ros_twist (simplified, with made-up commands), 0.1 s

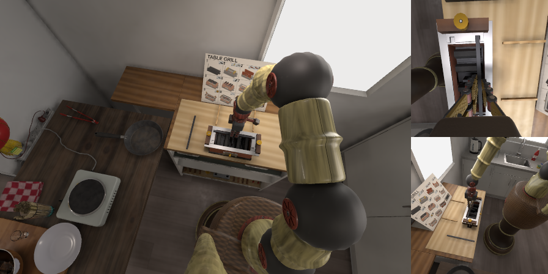R 496 224 123, 0 0 -100, 98 18 0, 10. Base. Camera 34 217 1045, 38 14 -91, 36 -93 0

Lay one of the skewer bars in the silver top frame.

twist: {linear: {x: -0.004, y: -0.008, z: -0.013}, angular: {x: 0.01, y: 0.03, z: -0.03}}
gripper: {position: 0.000}
cmd_vel: {linear: {x: 0.000, y: 0.000}, angular: {z: 0.00}}
